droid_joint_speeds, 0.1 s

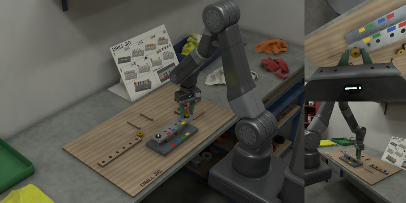R joints 3 35 107 0 38 -163, 446 -85 106, 0 0 -100, 33 94 0, 38. Torso joints 481. Base. Camera -458 1136 1163, 56 -62 -55, -74 -68 0

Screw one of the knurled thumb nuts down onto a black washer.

[0.00, 0.00, -0.01, 0.00, 0.02, -0.02, 1.00, 0.000, 0.000, 0.000, 0.00]
